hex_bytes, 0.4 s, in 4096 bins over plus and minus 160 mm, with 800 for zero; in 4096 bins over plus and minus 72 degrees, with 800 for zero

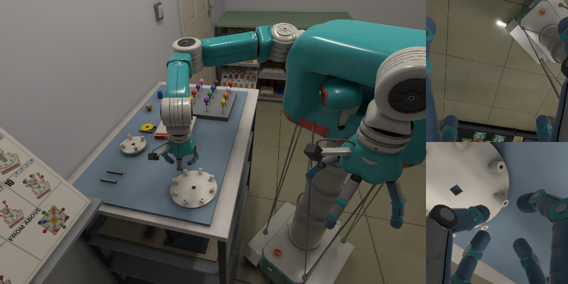R -113 513 520, -7 98 20, 7 -19 98, 38, tips 0 -19 123, 33 0 123, 0 33 123, -19 0 123. L 226 349 257, 0 100 0, -70 0 72, 126, tips 0 73 123, 73 0 123, 0 -73 123, -73 0 123. Base. Camera 1473, -3 64 76, 100 4 0

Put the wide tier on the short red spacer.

7C644174F7E774793DB2D8008008008008008008008008008008008008018007FA800800800000800800800800800800800800800800800800800800800
